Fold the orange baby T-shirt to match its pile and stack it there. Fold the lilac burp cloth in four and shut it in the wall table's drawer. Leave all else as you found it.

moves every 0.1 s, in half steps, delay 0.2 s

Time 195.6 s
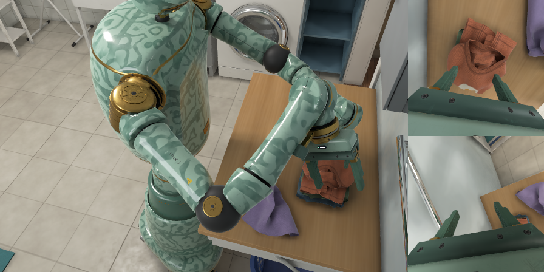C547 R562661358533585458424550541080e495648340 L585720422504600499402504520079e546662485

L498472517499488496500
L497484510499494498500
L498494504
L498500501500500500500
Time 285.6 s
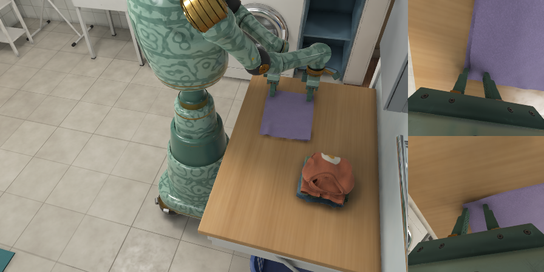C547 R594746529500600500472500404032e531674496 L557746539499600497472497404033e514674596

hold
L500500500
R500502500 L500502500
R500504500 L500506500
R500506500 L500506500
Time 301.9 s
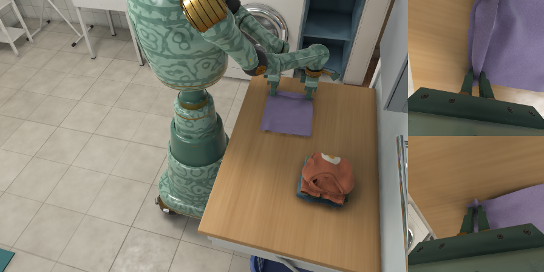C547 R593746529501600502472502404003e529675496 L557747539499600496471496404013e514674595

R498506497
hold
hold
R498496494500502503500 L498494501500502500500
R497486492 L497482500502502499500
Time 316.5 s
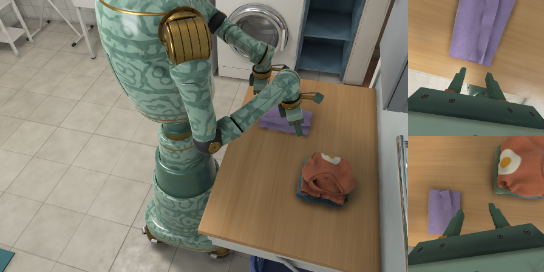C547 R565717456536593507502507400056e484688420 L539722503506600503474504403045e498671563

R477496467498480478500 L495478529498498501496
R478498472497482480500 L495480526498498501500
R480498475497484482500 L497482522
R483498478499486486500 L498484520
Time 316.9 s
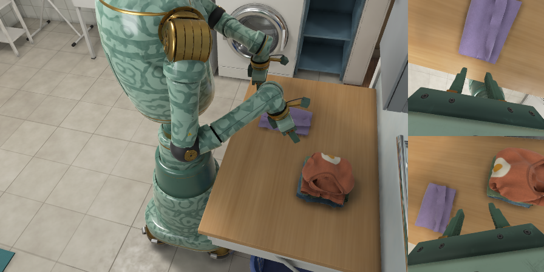C547 R560717449549586511517503402056e468686414 L539717509507600502476503403041e497670570

R485500481500488487500 L498486517
R490500487 L499492511
R496500495499498496500
hold
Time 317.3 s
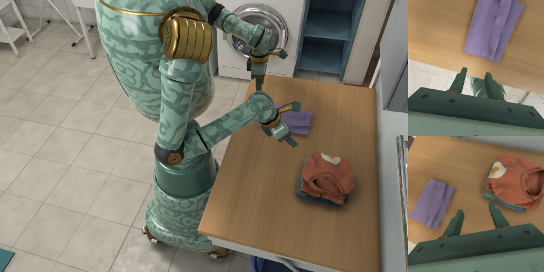C547 R557716445555582515525501403056e460683409 L538715513507600502476503403041e497668573

hold
B499500499
B495502492
B487505480
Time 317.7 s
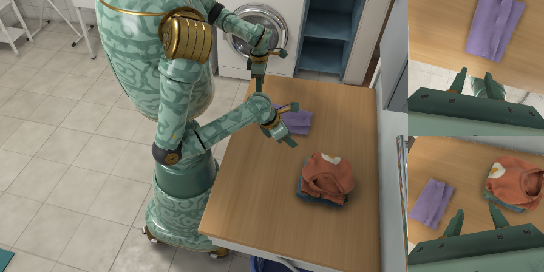C547 R557717445556582515525500403056e459683409 L538715513507600502476503403041e497668573

B477509466
B468513452
B461516440
R496498501500500500500 B456518432
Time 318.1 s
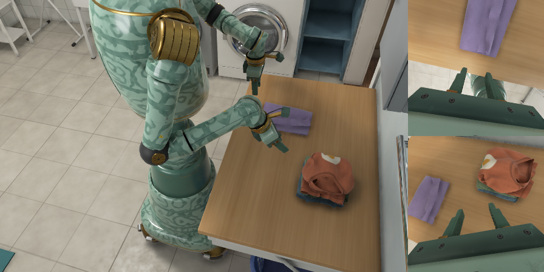C547 R543717437557582509516500401056e443683411 L531715506507600501467503406041e496668570

R498498501 B453520426
B451522423
B451521425
B454519430
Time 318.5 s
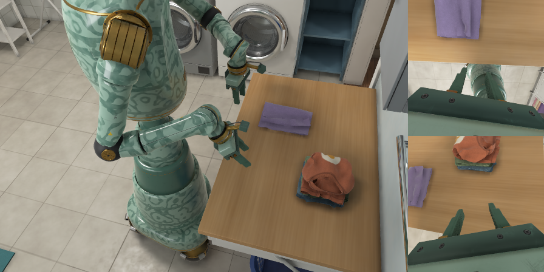C547 R510717424557582498495500400056e407683419 L513715494507600500448503415041e491668564

B459517437
B465514447
B473511459
B483507474
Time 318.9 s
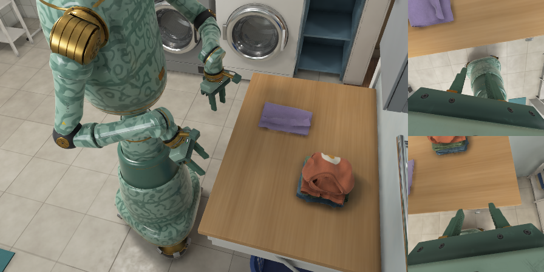C547 R479716419556582487477500403056e376683433 L494715488507600499433503426041e486668560

B492503488
hold
hold
hold
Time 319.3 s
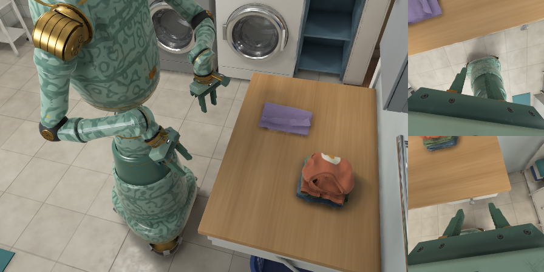C547 R471716419555582484472500404056e369683438 L489715486507600498430503429041e485668559

hold
hold
hold
R500518500500500497500
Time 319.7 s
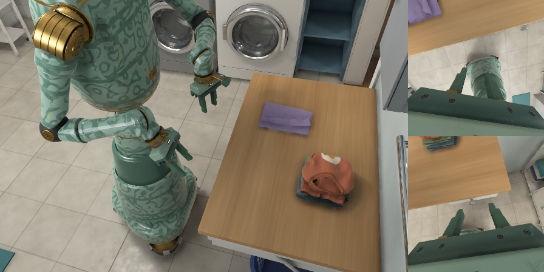C547 R471716419555582484472500404056e369683438 L489715486507600498430503429041e485668559

R500538500498500494500
R501554502497500492500e481492492
R500564503497502490500e476484450
R498576501499502488500e482484451
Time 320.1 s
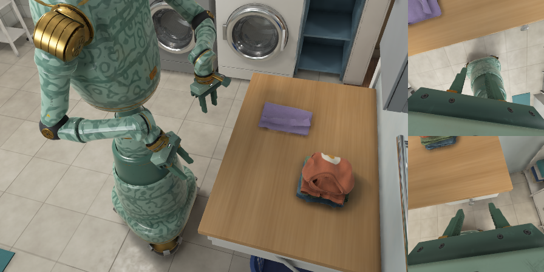C547 R471723419558580483472500404056e367683439 L489715486507600498430503429041e485668559

R497580500499500488500e492492483
R498578501496500488500e501502507
R498570504497500490500e505504509
R500560503498500491500e508504504
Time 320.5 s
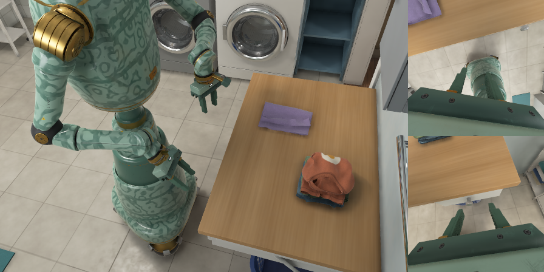C547 R471740418564575481472500404056e365681433 L489715486507600498430503429041e485668559

R500546500498500491500e509504498
R500528500e506502498
hold
hold
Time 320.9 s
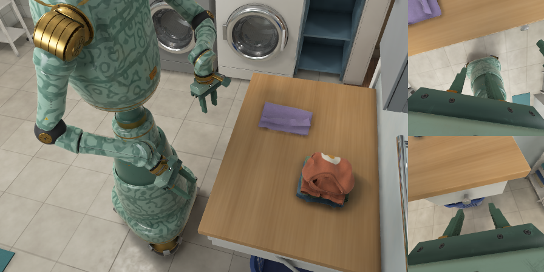C547 R472750419568571480472500404056e367682434 L490715486507600498430503429041e485668559

hold
R506506508e509504498
R515514516e518508497
R522518521e526510498
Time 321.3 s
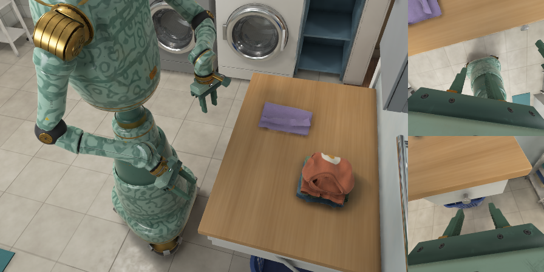C547 R472751419568571480472500404056e368682434 L489715486507600498430503429041e485668559

R525520519e530512500
R528524519e535514509
R530530520e539516518
R534532514
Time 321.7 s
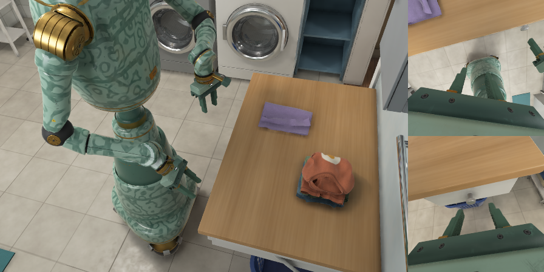C547 R477755423568571480472500404056e374685434 L489715486507600498430503429041e485668559

R535534509
R531532501
R528532494500502503500
R525528490
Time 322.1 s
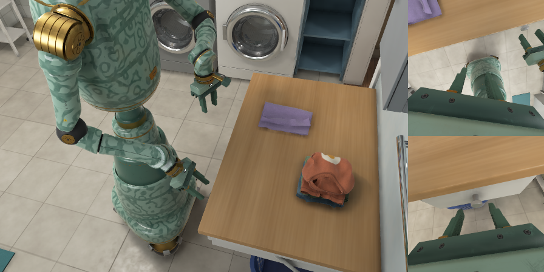C547 R484762426568570480472500404056e383688438 L490715486507600498430503429041e485668559

R524526492500500500500
R521522494
R518518494
R512510496
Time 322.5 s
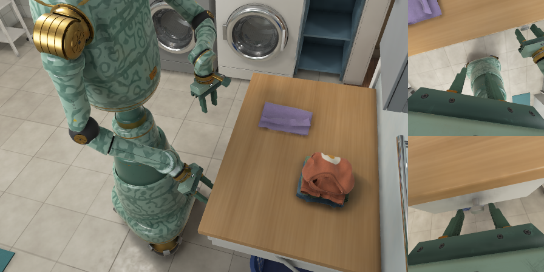C547 R490768424568571480471500404056e392689439 L490715486507600498430503429041e485668559

hold
hold
hold
hold
hold
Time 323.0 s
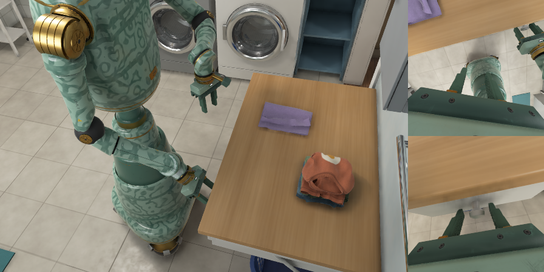C547 R491769423568571480472500404056e394689439 L490715486507600498430503429041e485668559

R498500501500500500460
R498500501500500500460
R500498500500500500460
R501498504500500500490
R501498504500500500490
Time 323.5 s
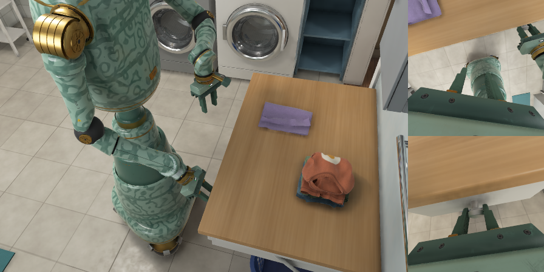C547 R491770423567571480471500404031e394689439 L490715486507600498430503429041e485668559

R501498504500500500490
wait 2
R495498504
R486498505
R478498507
R473498508
R472498509
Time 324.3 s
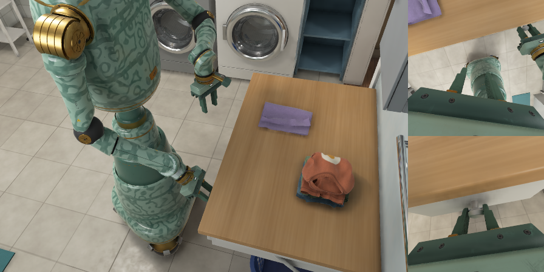C547 R490770423567571480471500404031e392689439 L490715486507600498430503429041e485668559

R472498509
R469498509
R466498509
R463498511
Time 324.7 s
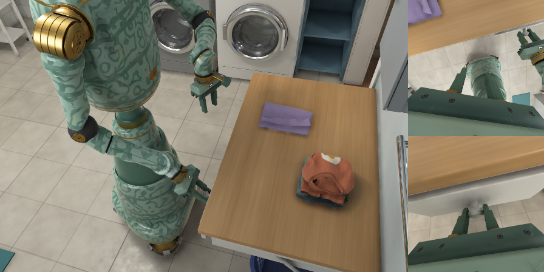C547 R484770425567571479471500404031e386688441 L490715486507600498430503429041e485668559

R460498511
R459498512
R456498512
R454498513
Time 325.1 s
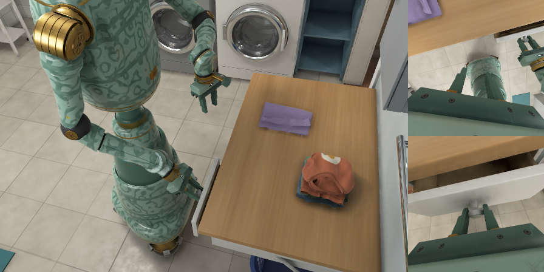C547 R476770427567571479471500404031e380687444 L490715486507600498430503429041e485668559

R451498512
R451498512
R451498512
R453496511
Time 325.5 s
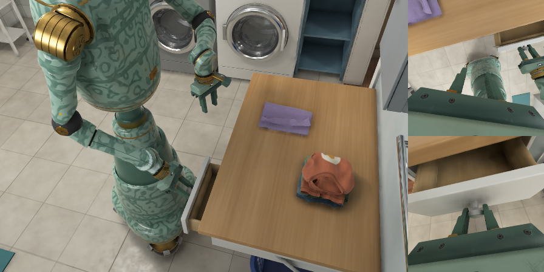C547 R467770430567571479471500404031e372685448 L490715486507600498430503429041e485668559

R453496511
R456496512
R457496510
R459496509
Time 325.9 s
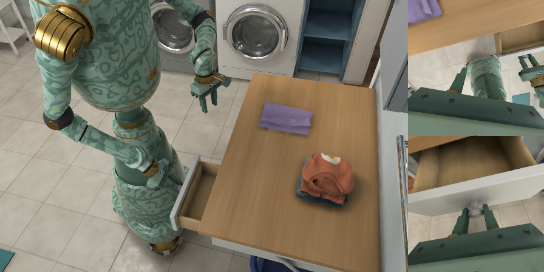C547 R458770433567571480471500404031e365682452 L490715486507600498430503429041e485668559

R460496511
R463496508
R466496509
R471496508
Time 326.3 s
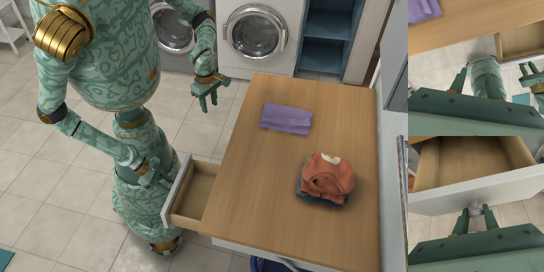C547 R450770436567571480471500404031e361679456 L490715486507600498430503429041e485668559

R472496506
R473496508
R473496508
R481496505
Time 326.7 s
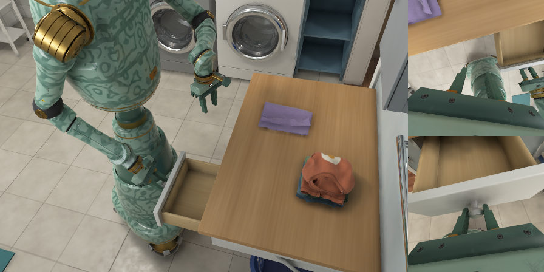C547 R444770438567571480471500404031e358677459 L490715486507600498430503429041e485668559

R490496503
R496496501
hold
hold
